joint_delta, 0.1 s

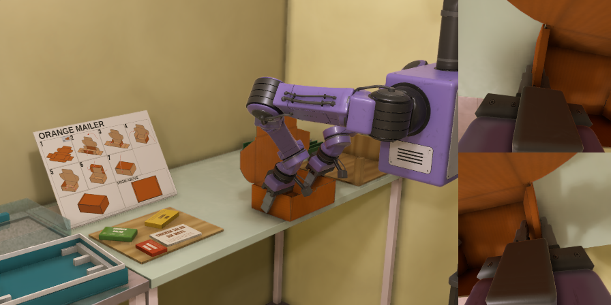R joints 88 35 59 103 30 65 -107, 535 -136 858, 46 -2 -89, -3 -100 1, 28. L joints 94 19 49 95 43 55 -100, 537 77 844, 43 -1 -90, -3 -100 0, 13. Torso joints 826. Base. Camera -595 1466 1554, 65 -70 -29, -73 -69 1

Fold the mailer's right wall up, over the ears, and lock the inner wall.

R505489486485505518484490 L492498494502462490522495 T499 B500500500
